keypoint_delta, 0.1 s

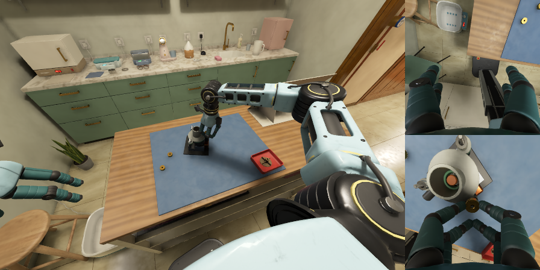R 36 471 451, 0 100 0, 66 0 75, 18, tips 18 -17 130, 19 17 131, -19 6 127, -19 -6 127. L -329 290 81, 0 100 0, 88 0 47, 112, tips 19 66 131, 19 -66 131, -19 -66 131, -19 66 131. Base. Head -28 47. Camera 585, 0 73 69, 100 0 0

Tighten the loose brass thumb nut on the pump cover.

R497500495505499516494500485t500511496i500481492m500492496r500507497 L500500500 B500500500 E501500
